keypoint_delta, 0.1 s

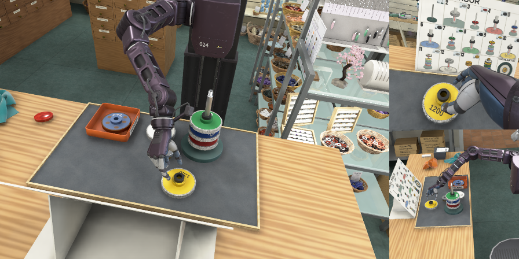R -1 596 503, 46 86 -24, -46 0 -89, 32, tips 13 9 105, 13 70 105, 5 37 62, -8 33 56, -18 33 50. Base. Camera 661, 6 66 75, 100 -10 0

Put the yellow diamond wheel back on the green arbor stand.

R501502501501500502497500494t500500500i500500500m500500499r500501499l500500500 B500500500
